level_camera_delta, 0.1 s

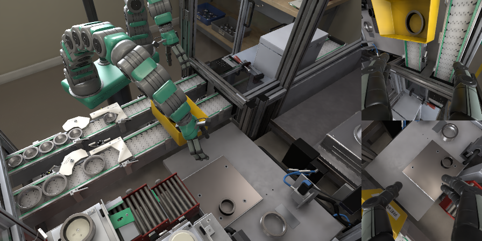R 85 739 515, 50 86 -11, -19 -2 -98, 80, tips 0 -49 145, 12 48 146, -12 48 147. L -18 670 910, 28 89 -35, -50 45 74, 126, tips 0 75 146, 12 -74 147, -12 -74 147. Camera 929, 0 76 65, 100 0 0

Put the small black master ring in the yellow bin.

R521523452499517495499t500500500i500501500m500500501 L500500500500500500500t500500499i500500500m500500500
